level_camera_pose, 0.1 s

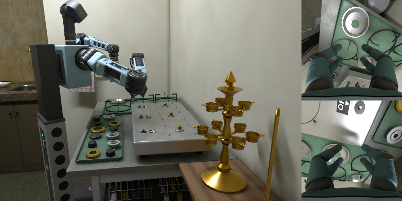R -89 305 1335, -5 99 10, -93 -1 -37, 44, tips 19 -30 131, 19 30 131, -19 30 131, -19 -30 131. L -257 253 1610, 6 99 -11, 87 0 50, 44, tips 19 30 131, 19 -30 131, -19 -30 131, -19 30 131. Base. Camera 1302, 0 25 97, 100 2 0
R478576584495599510407499463044t500500500i500500500m500500500r500500500 L436563653506599489587500550044t500500500i500500500m500500500r500500500 B500500500

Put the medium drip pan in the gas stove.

R470578604491599510423499436045i500501500m500501500r500499500 L432571655511599490563500578045
